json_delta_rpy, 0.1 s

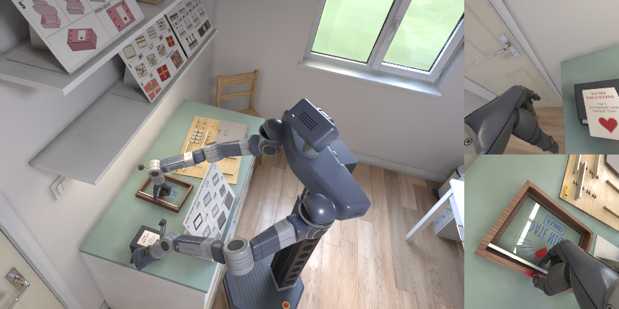R 603 -350 34, 31 41 -86, -62 -59 -51, 9, tips 15 30 124, 15 64 126, 7 43 71, -10 41 64, -22 39 59. L 692 43 143, 1 -14 -99, -100 8 -2, 64, tips 15 7 125, 15 -101 125, 6 -44 74, -9 -40 66, -21 -40 60. Base. Camera 611 697 1422, -25 -66 -70, -96 27 9

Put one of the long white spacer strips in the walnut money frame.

{"right": {"position": {"x": -0.8, "y": -1.0, "z": 0.4}, "middle": {"middle_x": 0.0, "middle_y": -0.1, "middle_z": 1.0}, "ring": {"ring_x": 0.0, "ring_y": 0.0, "ring_z": 1.1}}, "left": {"grip": 0.66}}
